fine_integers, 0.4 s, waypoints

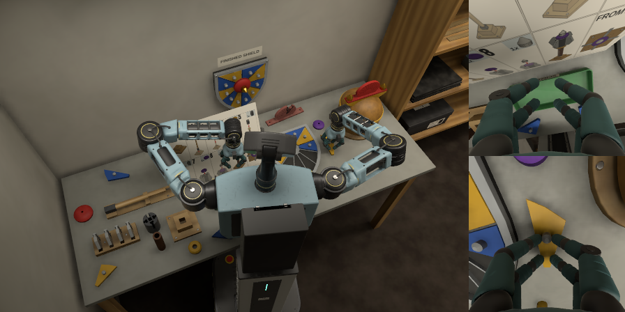R 454 -394 29, 0 0 -100, 3 -100 0, 13, tips 19 -15 131, 19 15 131, -19 12 130, -19 -12 130. L 333 78 136, -1 0 -100, 4 -100 0, 22, tips 19 19 131, 19 -19 131, -19 -19 131, -19 19 131. Base. Camera -562 154 1515, 56 -5 -83, -10 -100 0
45404,-39394,2898,-31403,-520,12,1298,1855,-1461,13092,1857,1458,13094,-1857,1205,13006,-1857,-1228,13017,33321,7819,13583,-31396,-568,79,2176,1856,1897,13090,1857,-1900,13103,-1857,-1897,13070,-1857,1877,13065,0,0,0

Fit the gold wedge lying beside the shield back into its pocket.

44630,-37512,10752,-30574,-7073,-7,951,1855,-1265,12994,1857,1343,13072,-1857,1185,12995,-1857,-1212,13021,33311,7839,13590,-31392,-568,74,2189,1856,1843,13099,1857,-1831,13097,-1857,-1817,13059,-1857,1800,13055,0,-7,0
